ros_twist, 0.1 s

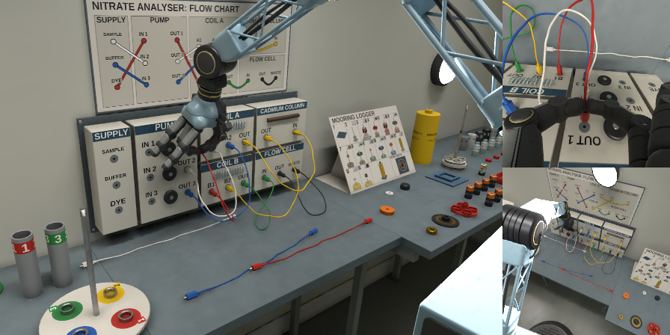R 901 51 261, 30 -2 -95, 7 100 0, 0, tips 0 -14 157, 30 117 164, 0 8 160, -30 117 164. Base. Camera 13 701 652, 67 -65 -37, -68 -73 3

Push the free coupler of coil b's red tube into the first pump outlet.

twist: {linear: {x: 0.024, y: -0.003, z: 0.009}, angular: {x: -0.04, y: -0.11, z: 0.00}}
gripper: {position: 0.000}
thumb: {thumb_x: 0.000, thumb_y: 0.000, thumb_z: 0.000}
index: {index_x: 0.000, index_y: -0.010, index_z: 0.010}
middle: {middle_x: 0.000, middle_y: 0.000, middle_z: 0.000}
ring: {ring_x: 0.000, ring_y: -0.019, ring_z: 0.006}
cmd_vel: {linear: {x: 0.000, y: 0.000}, angular: {z: 0.00}}
